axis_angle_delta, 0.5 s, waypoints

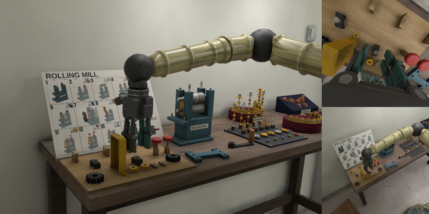R 805 -129 67, 0 0 -100, -41 -91 0, 43. Base. Camera 369 740 400, 37 -90 -22, -92 -39 4

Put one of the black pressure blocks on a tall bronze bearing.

position: 0.0 -0.1 -3.8; rotation: 0.32 0.80 0.50 0.7; gripper: 2.9
base: 0.0 0.0 0.0
